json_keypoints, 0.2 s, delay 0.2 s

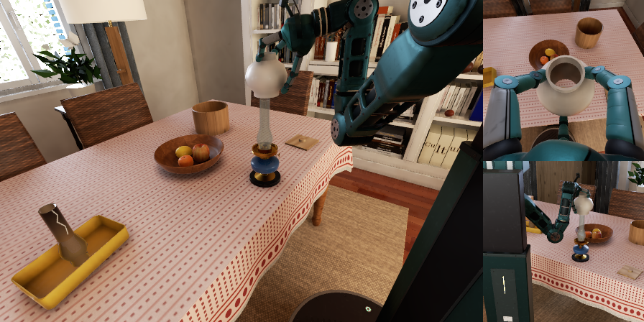R 336 -357 1187, 66 -45 -60, -73 -54 -40, 97, tips 0 -36 151, 37 21 154, -80 46 150. Base. Camera 300 371 1296, 16 -84 -52, -99 -15 -6
{"arm": {"points": [256.2, -302.5, 1258.7, 378.8, -324.9, 1210.9, 292.9, -388.6, 1163.5], "thumb": [0.0, -35.8, 151.1], "index": [36.9, 21.3, 153.5], "middle": [-79.6, 46.0, 149.6]}, "base": [0.0, 0.0, 0.000]}

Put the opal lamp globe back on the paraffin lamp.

{"arm": {"points": [256.8, -300.6, 1220.5, 374.6, -325.8, 1170.4, 300.4, -381.9, 1128.3], "thumb": [0.0, -22.6, 147.1], "index": [19.9, 11.7, 149.3], "middle": [-79.2, 45.5, 149.6]}, "base": [-0.1, 0.0, 0.001]}
